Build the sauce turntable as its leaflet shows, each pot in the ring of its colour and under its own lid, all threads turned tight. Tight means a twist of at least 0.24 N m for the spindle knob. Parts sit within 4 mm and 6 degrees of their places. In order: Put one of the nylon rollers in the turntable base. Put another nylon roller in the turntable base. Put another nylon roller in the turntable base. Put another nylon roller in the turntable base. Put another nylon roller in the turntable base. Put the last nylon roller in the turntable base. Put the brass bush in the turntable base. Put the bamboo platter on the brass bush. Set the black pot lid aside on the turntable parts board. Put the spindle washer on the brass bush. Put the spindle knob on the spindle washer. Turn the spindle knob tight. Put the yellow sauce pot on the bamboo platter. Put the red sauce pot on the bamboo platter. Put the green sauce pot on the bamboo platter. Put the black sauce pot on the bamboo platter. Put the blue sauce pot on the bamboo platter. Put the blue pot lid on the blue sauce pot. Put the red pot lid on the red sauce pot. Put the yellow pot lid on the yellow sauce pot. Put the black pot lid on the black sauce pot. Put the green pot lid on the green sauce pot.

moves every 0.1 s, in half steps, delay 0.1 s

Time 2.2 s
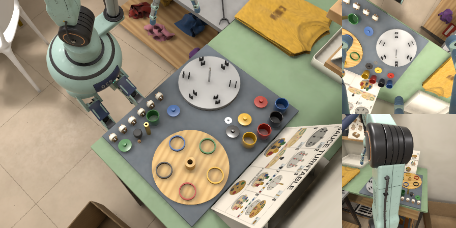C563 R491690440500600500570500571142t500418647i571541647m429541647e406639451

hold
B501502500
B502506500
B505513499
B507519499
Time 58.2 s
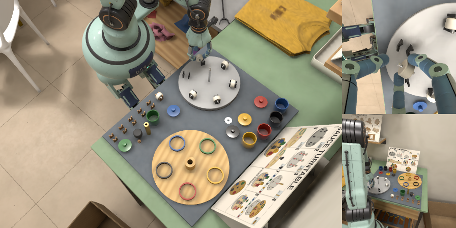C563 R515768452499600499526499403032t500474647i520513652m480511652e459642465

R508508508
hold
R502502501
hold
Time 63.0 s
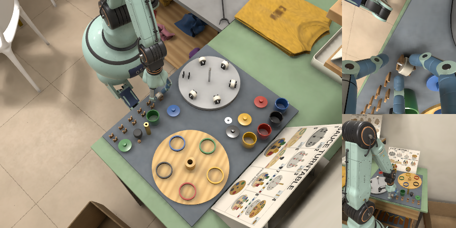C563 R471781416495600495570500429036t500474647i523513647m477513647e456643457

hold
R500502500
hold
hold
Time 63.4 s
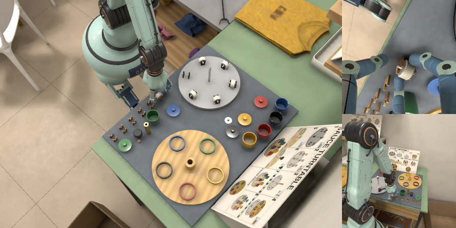C563 R471782416495600495570500429036t500474647i523513647m477513647e457644456

Ri497498501m504498501
hold
Ri497498501
Ri497498501m504498501
Ri496498501
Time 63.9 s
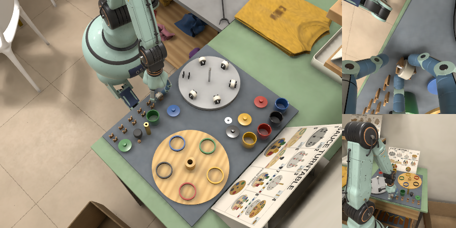C563 R471782416495600495570500429034t500474647i521512648m479512648e457644456

hold
Rm504499501
Ri496499501
hold
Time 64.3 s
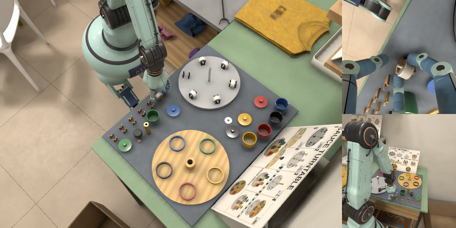C563 R471782416495600495570500429032t500474647i521511650m480511650e457643456

hold
hold
hold
R500492500
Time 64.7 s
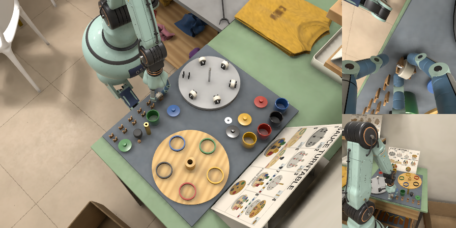C563 R471782416495600495570500429032t500474647i521511651m480511651e457643456

R500482500
R500470500
R502460501500498500500
R515454511502488501500
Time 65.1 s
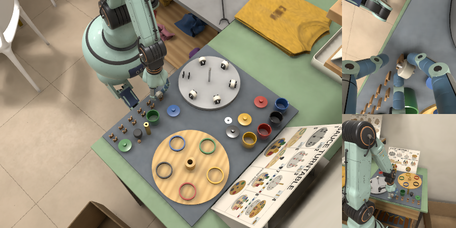C563 R471777416495600495571500429032t500474647i521511652m480511651e453641463

R533452524503476499500
R562460543505464498500
R583476559508456497500
R590490564506452496500
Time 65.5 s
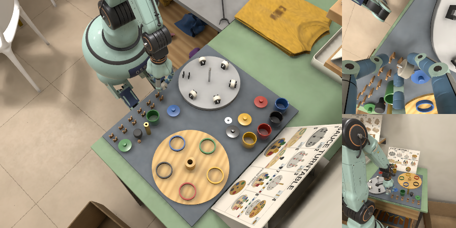C563 R481768423497600496584501445032t500474647i521511652m480511651e448640470

R581500558506456496500
R560510542506468496500
R537516525504482495500
R518514514503492497500
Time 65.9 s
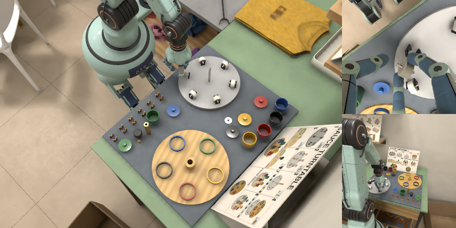C563 R496769434499600499596501471032t500474647i521511652m480511651e451640467

R508508508
hold
R502502501
hold
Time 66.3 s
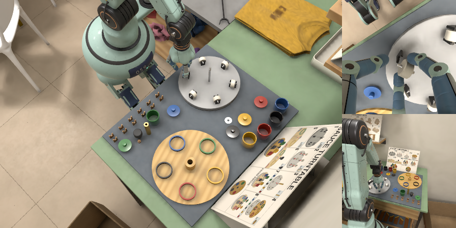C563 R498770435500600500596500473032t500474647i521511652m480511651e452641466

hold
hold
R500510500
R497520501
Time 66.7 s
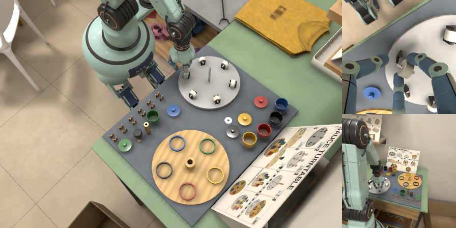C563 R498771435500600500596500473032t500474647i521511652m480511651e453641465

R497524501
R500526500
R500522500
R500514500
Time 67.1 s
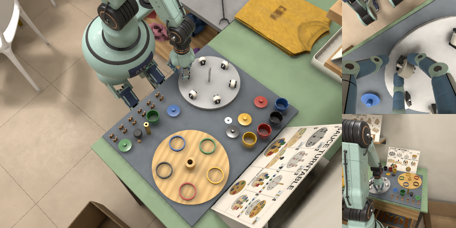C563 R498776435500600500596500473032t500474647i521511652m480511651e457642462

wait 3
Ri497499499m503499499
Ri499500500m501500500
Rt500499500i501501500m499501500
Rt500496500i503502500m497502500
Rt500494500i505503499m495503499
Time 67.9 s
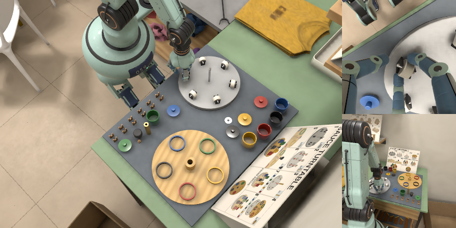C563 R497777435500600500596500473034t500474647i522512652m479511651e458642462

Rt500493500i509506497m491506497
Rt500499500i505503496m495503497
Rt500503500i501501497m499501497
Ri498499498m502499498
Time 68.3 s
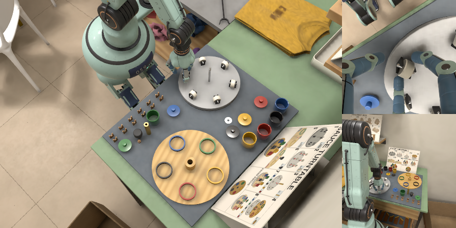C563 R497777435500600500596500473047t500468647i528516648m472515648e458642462

Rt500503500i497499499m503499499
hold
R500492500
R500484500
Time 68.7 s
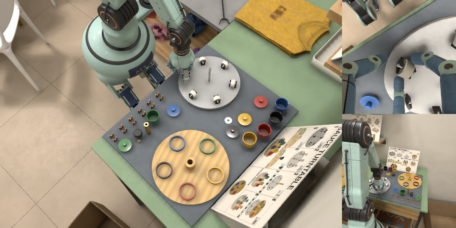C563 R497777435500600500596500473041t500472647i525515647m475514647e457642462

R500472500
R499462497
R492454488500502500500
R484450471500504500500
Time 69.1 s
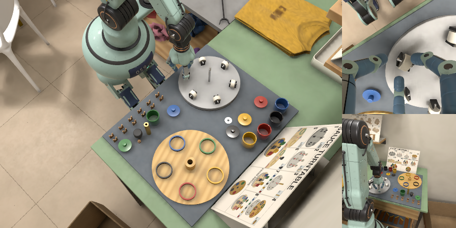C563 R497770435500600500596500473041t500472647i525515647m476514647e451640467

R469456442500508500500
R454468416500512500500
R444480400499514502500
R441492397499514502500
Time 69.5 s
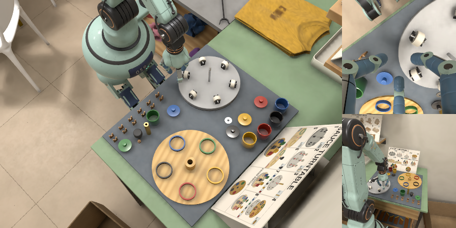C563 R489761421501600500594499466041t500472647i525514647m476514647e449640469

R441498397499514502500
R439502396499514502500
R441502397497514501500
R441502397497514503500
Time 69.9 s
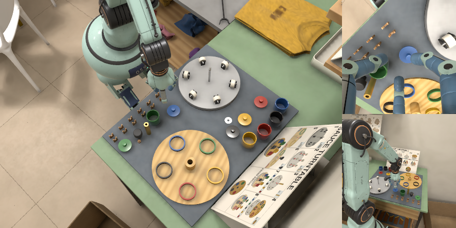C563 R476760398501600501590500456041t500472647i525514647m476514647e454642458

R445504408498512504500
R452506417499510502500
R466514439497508501500
R478520462
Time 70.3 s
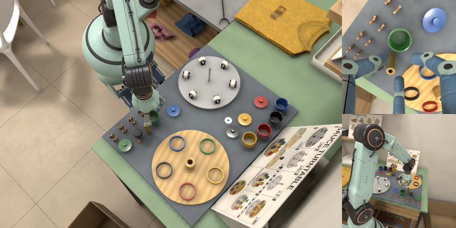C563 R465761379501600501586500449041t500472647i525514647m476514647e455647446

R491514481
R497506492
hold
hold
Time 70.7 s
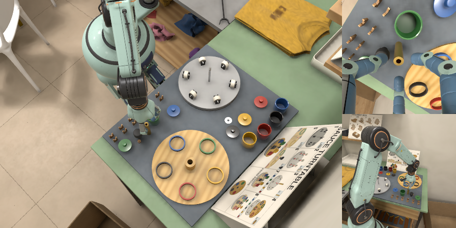C563 R463763375500600500585500448041t500472647i525514647m476514647e455648443

hold
R499514502500516500500
R498528504500530500500
R498534504500522500500
R500532500
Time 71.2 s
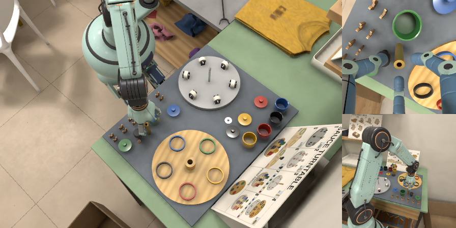C563 R463767375500600500578500437041t500472647i525514647m476514647e455649441

R502526501
R502518501
hold
hold
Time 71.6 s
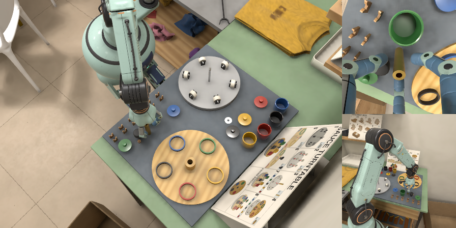C563 R463772376500600500577500436041t500472647i525514647m476514647e456650438

hold
Rt500506500i495497500m505497500
hold
Rt500506500i495497500m505497500
Rt500506500i495497500m505497500
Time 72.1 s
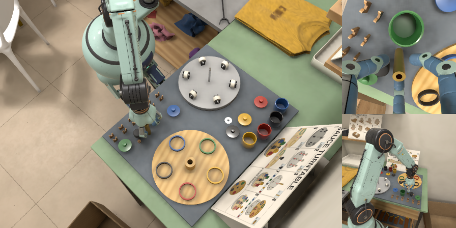C563 R463772376500600500577500436031t500477647i521512647m479512647e456650438

Rt500506500i495497500m505497500
Rt500506500i495497500m505497500
Rt500506499i494497499m505497499
Rt500506499i494497499m505497499
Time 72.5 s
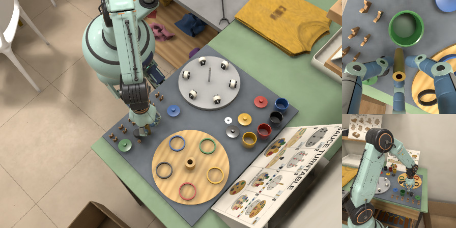C563 R463772376500600500577500436018t500484647i516509647m485509647e456650438

Rt500506500i495497500m505497500
Rt500503499i496497498m504497498
Rt500508495i489493493m512493493
R500502500t500514491i482489487m519489487
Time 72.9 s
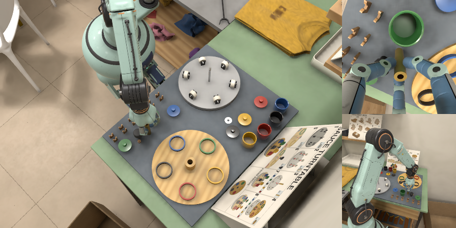C563 R463772376500600500577500436013t500486647i513508647m487508647e456650438

R500496500t500516490i480489486m520489486
R500486500t500515491m519489487
R500474500t500514492
R500462500m519490488
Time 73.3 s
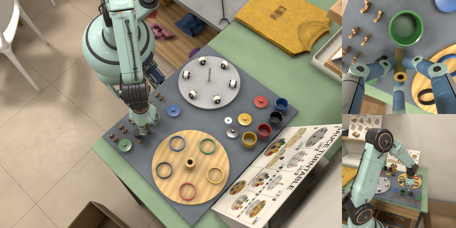C563 R463770376500600500577500436011t500488646i512507646m488507646e455649440

R501448503
R508434508
R526424520
R547420541
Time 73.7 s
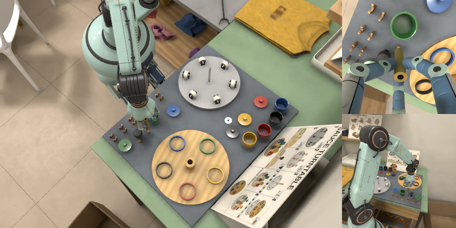C563 R465758377500600499577499436011t500488646i512507646m488506646e454645450

R566428558
R580444571
R587460576
R590470577
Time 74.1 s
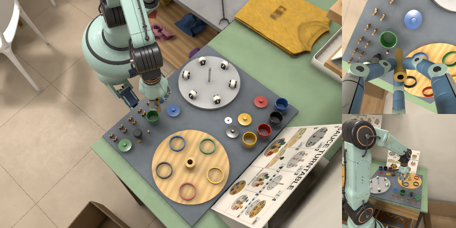C563 R480744390500600499577500436011t500488646i512507646m488506646e452641464

R592478578
R593486581503500499500
R595490582
R595494582
